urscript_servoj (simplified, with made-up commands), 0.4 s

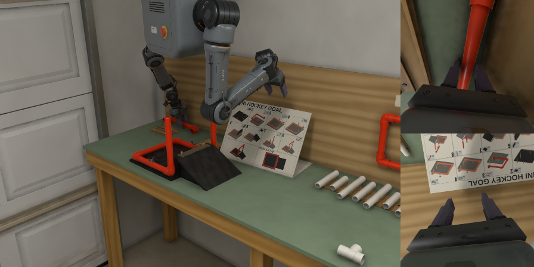R joints -9 -2 -10 127 -43 -83 30, 429 -87 357, 52 22 -83, -39 92 0, 64. L joints 3 43 -8 33 -36 -6 -54, 317 644 22, 31 4 -95, 94 16 31, 36. Torso joints 768. Base. Camera -766 -1515 873, 45 82 -36, 87 -50 -4
right: servoj([-0.1516, -0.0366, -0.1734, 2.2118, -0.7546, -1.4558, 0.5225])
right: rq_move(81)
left: servoj([0.0525, 0.7519, -0.1366, 0.5745, -0.6298, -0.1098, -0.9396])
left: rq_move(156)
set_torso([0.768])
set_base([0.000, 0.000, 0.0000])

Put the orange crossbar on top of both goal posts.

left: servoj([0.0491, 0.7518, -0.1350, 0.5803, -0.6294, -0.1122, -0.9371])
left: rq_move(254)
